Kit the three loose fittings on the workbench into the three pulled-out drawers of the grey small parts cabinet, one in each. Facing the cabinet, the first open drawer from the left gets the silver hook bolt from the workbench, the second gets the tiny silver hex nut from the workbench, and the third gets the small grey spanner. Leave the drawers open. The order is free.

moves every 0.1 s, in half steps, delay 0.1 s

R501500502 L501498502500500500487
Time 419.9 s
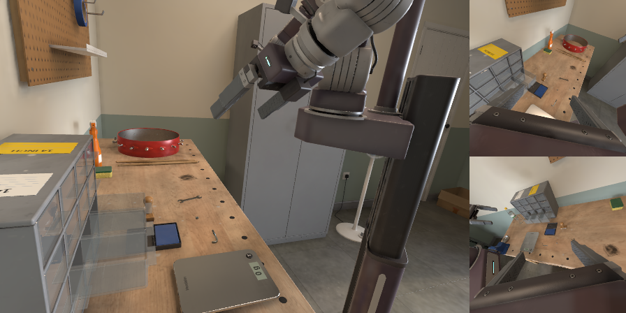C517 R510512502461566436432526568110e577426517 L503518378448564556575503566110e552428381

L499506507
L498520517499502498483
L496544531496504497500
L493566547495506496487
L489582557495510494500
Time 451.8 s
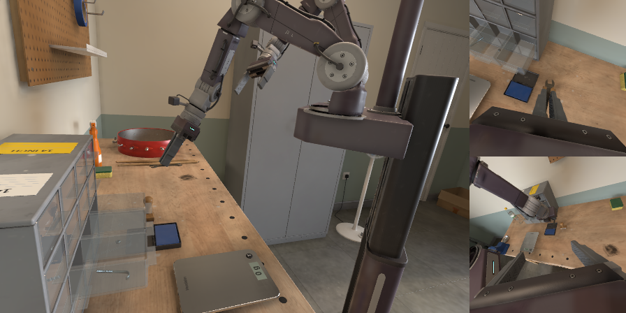C517 R510512502461566436432526568110e577426517 L448571439456587477455500589009e506456444

L463494398499510503500
L463494398499510503500
L463498398498510501500
L462502400500508500500
L466520412500506500500
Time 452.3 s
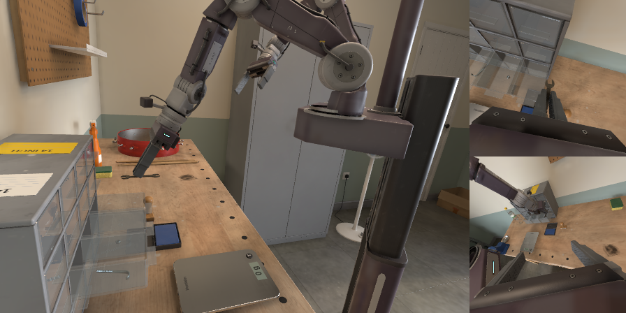C517 R510512502461566436432526568110e577426517 L437571412454587482463500593009e500455423

L472542424499504503500
L481562449
L488570472
L497562490
L500550500
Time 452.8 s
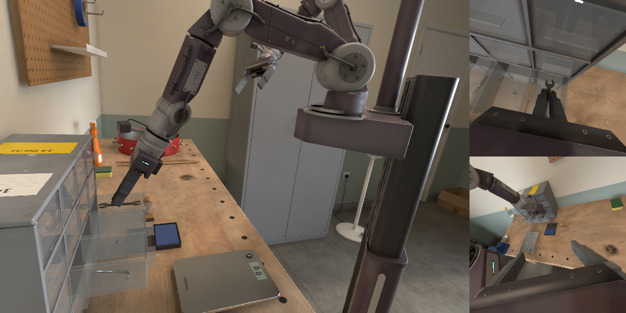C517 R510512502461566436432526568110e577426517 L432585397453587483466500594009e494468411

L502536504
L504528503500502500500
L504518503
L503514501500500500500
hold
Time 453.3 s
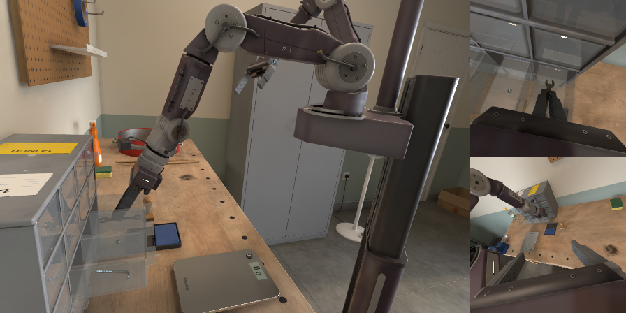C517 R510512502461566436432526568110e577426517 L432593397453587483466500594009e492477410

L503504501
hold
L503500501500500500513
hold
hold
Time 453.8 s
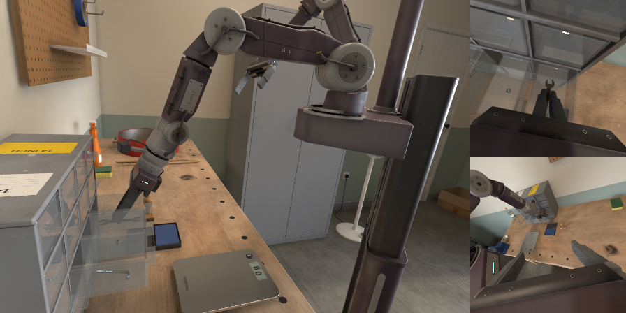C517 R510512502461566436432526568110e577426517 L431595397453587483466500594017e492478411

hold
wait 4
L505498502
hold
hold
hold
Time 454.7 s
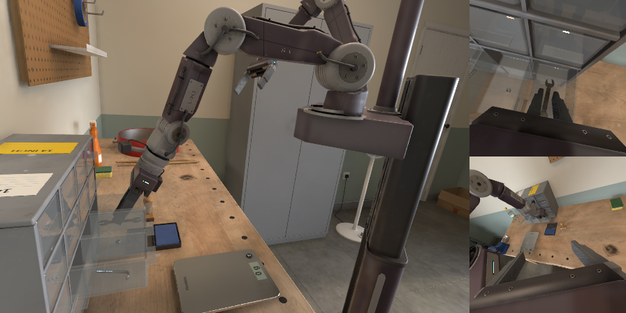C517 R510512502461566436432526568110e577426517 L432595398453587483466500594022e492478411

L504484500
L505464502
L508436503
L513416504500500500540
L527404509500500500540
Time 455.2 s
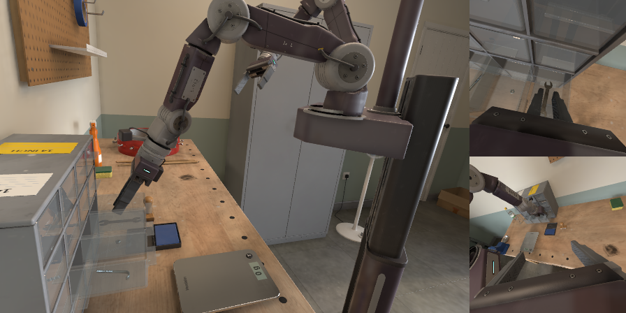C517 R510512502461566436432526568110e577426517 L432585398453587483466500594022e493471411

L540404513500500500540
L559414519500500500540
L574428525500500500515
L582442528
L582454528
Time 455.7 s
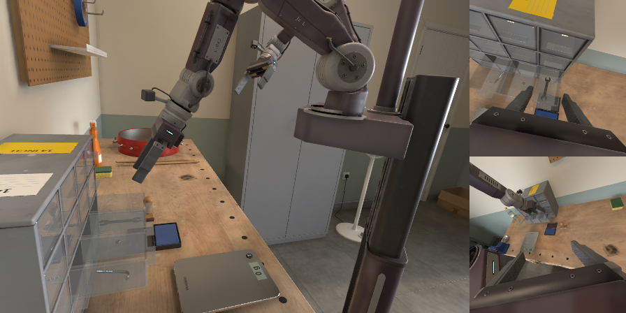C517 R510512502461566436432526568110e577426517 L445563403452586483466500594070e504449414

L565468521
L543480514
L522490507
hold
hold
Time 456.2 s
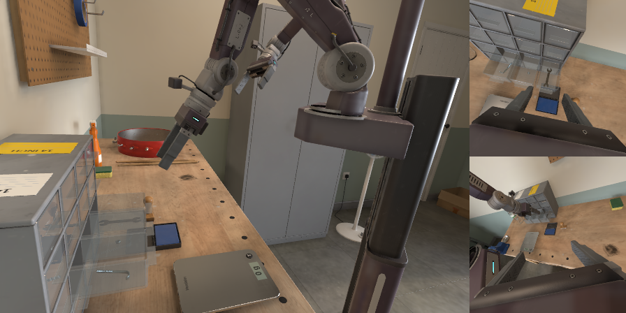C517 R510512502461566436432526568110e577426517 L457557407452586483466500594070e512439417

hold
hold
L504498500
hold
hold
hold
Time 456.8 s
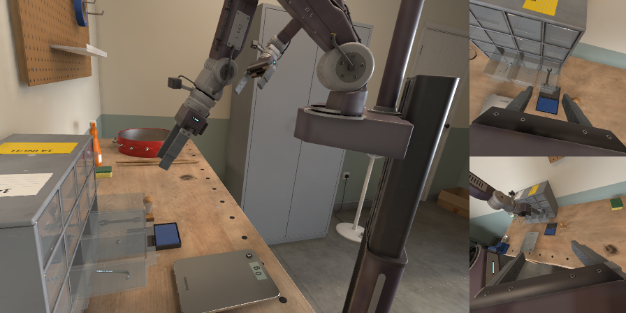C517 R510512502461566436432526568110e577426517 L457557407453586483466500594070e513439417

hold
hold
hold
hold
hold
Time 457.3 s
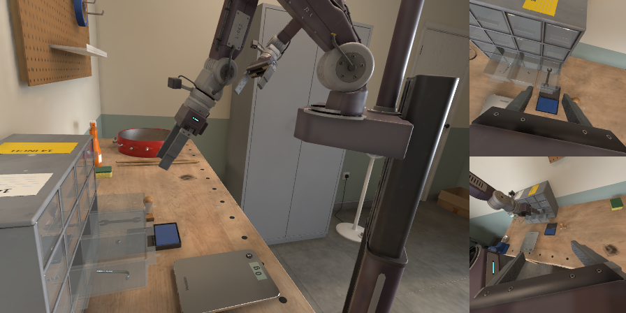C517 R510512502461566436432526568110e577426517 L457557407453586483466500594070e513439417

hold
hold
hold
hold
hold
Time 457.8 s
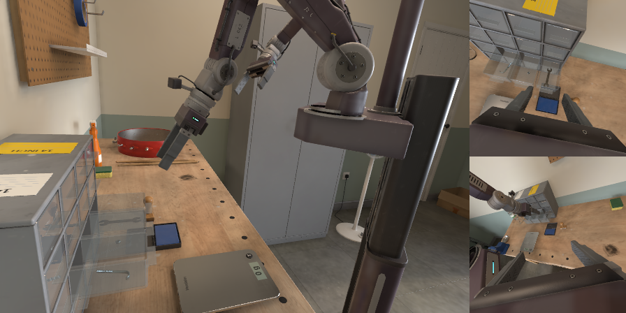C517 R510512502461566436432526568110e577426517 L457557407453586483466500594070e513439417

done
